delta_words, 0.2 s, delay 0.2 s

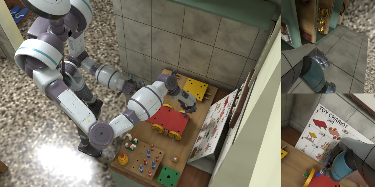R 217 1556 892, 2 100 -2, 90 -3 -44, 4, tips 22 45 153, 34 66 154, 9 72 154. L -96 1874 1320, -16 34 93, -70 -70 14, 56, tips 22 -19 153, 30 -96 155, 6 -96 154. Base. Camera 2585, -3 84 54, 100 3 0

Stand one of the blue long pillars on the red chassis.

R down 7 close 4t502514495i498493497m499492496 Lt500500500i500500500m500500500 B500500500
